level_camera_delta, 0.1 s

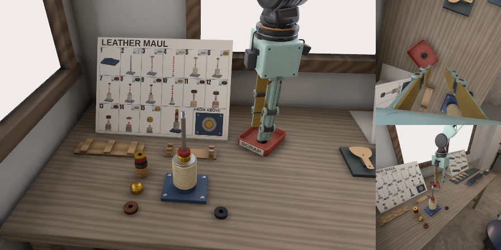R 186 447 661, -1 100 2, 8 2 -100, 50. Camera 562, -1 56 83, 100 2 0

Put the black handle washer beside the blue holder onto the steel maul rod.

R480499457498470499500
